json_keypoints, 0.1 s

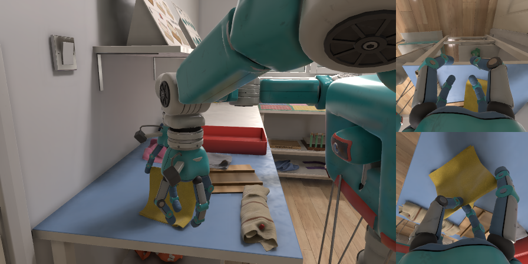R 544 10 101, 0 1 -100, -14 -99 -1, 0, tips 0 -6 120, 76 0 122, 0 8 121, -75 0 122. L 483 208 110, 0 0 -100, 74 67 0, 44, tips 0 29 123, 29 0 123, 0 -29 123, -28 0 123. Base. Camera 405 646 371, 12 -96 -24, -99 -13 0
{"right": {"points": [544.3, 8.9, 221.5, 545.9, 19.9, 101.6, 543.0, -0.4, 101.4], "thumb": [0.0, -6.1, 120.3], "index": [75.8, 0.0, 121.7], "middle": [0.0, 7.8, 120.6], "ring": [-75.4, 0.0, 122.0]}, "left": {"points": [483.1, 207.2, 229.5, 506.9, 229.0, 109.6, 459.8, 186.3, 109.4], "thumb": [0.0, 28.5, 123.2], "index": [28.6, 0.0, 123.3], "middle": [0.0, -28.5, 123.2], "ring": [-28.5, 0.0, 123.2]}, "base": [0.0, 0.0, 0.000]}

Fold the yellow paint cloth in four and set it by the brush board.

{"right": {"points": [538.7, 8.3, 224.9, 541.4, 18.8, 105.0, 538.9, -1.0, 104.9], "thumb": [0.0, 9.4, 109.4], "index": [75.4, 0.0, 121.9], "middle": [0.0, -16.3, 101.5], "ring": [-75.3, 0.0, 122.1]}, "left": {"points": [483.1, 207.2, 229.5, 507.0, 229.1, 109.6, 459.7, 186.2, 109.4], "index": [28.9, 0.0, 123.6], "middle": [0.0, -28.9, 123.3], "ring": [-28.8, 0.0, 123.3]}, "base": [0.1, 0.0, 0.000]}
